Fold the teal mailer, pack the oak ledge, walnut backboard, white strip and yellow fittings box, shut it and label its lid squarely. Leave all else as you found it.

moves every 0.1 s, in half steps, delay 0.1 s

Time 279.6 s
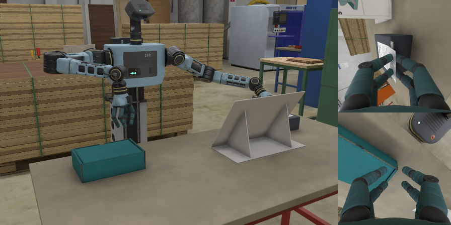C516 R449610581509599494547501588030t519477631i519523631m481523631r481477631e370546604 L652627690538557427474582551000t519503631i519490630m481491631r481504630e558583752

R504500497 L496496503m500519491
R514500489 L495484506r500484491
R532502475 L491466509
R550502459 L489438515m500519490
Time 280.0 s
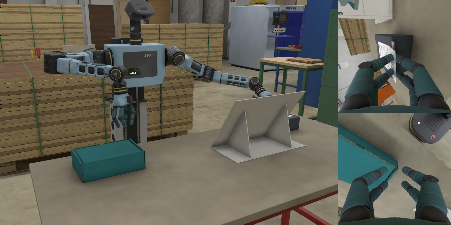C516 R451610580509599494547501588030t519477631i519523631m481523631r481477631e373546603 L652626689538558427474582551000t519503630i519491630m481492631r481504630e558583753

R568504444 L487412518
R583506431 L487394518
R593508424 L479394508
R599508420e621506477 L460408490498500499500
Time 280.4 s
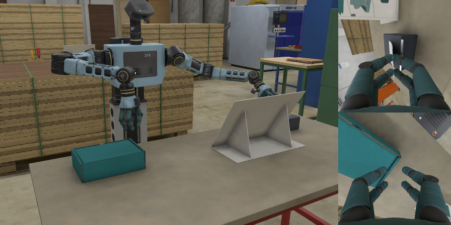C516 R462611571509599495547501588030t519477631i519523631m481523631r481477631e387547598 L650613693538558428474582552000t519502630i519491630m481492631r481503630e556578759

R595508425e620506485 L437432470498498499500e470496537
R584506433e611506494 L416460454e463504538
R565506446 L403480444500498500500e462512533
R546502462 L398490435499498502500
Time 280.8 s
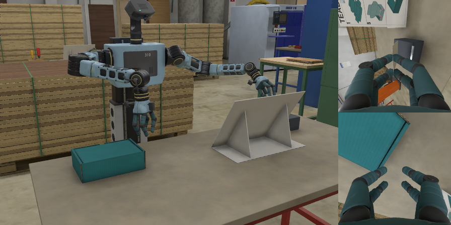C516 R475612560508600495547500588030t519477631i519523631m481523631r481477631e402548596 L642603689539558428474582551000t519502630i519491630m481492631r481503630e553577763

R526500477 L395496431497498501500
R514500489 L395496431497498501500e473502520
L394498433498498499500e477504516
L395498431e484504510
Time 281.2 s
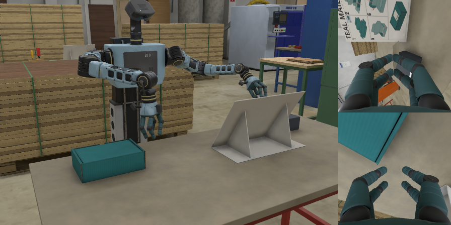C516 R482612555509599495547501588030t519477631i519523631m481523631r481477631e411549597 L625603677540558429472582551000t519502630i519491630m481492631r481503630e546578769

L395500431500498500500e491506505
R497498501 L397498432t500491496i500517491m500519490e496508498
L397498432497498501500e504502495
L397496432497498501500e520480496
